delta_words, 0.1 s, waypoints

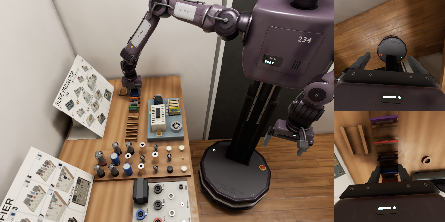R -235 817 929, 1 100 0, 100 -1 4, 49. L 410 667 424, 0 100 0, -93 0 37, 110. Base. Camera 864, -3 73 69, 100 4 0

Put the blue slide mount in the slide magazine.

R left 1 up 23 tipaway 0 close 11 L right 0 cw 1 B500500500
